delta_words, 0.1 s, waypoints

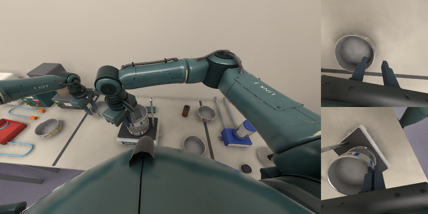R -133 377 232, 0 100 1, -45 1 -89, 4. L -393 486 385, 0 100 -1, -21 -1 -98, 36. Base. Head -7 50. Camera 552, 0 76 64, 100 0 0

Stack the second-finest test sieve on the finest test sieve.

R right 1 down 29 near 1 tipaway 0 close 3 L left 2 down 22 away 2 tipaway 0 B500500500 E500500
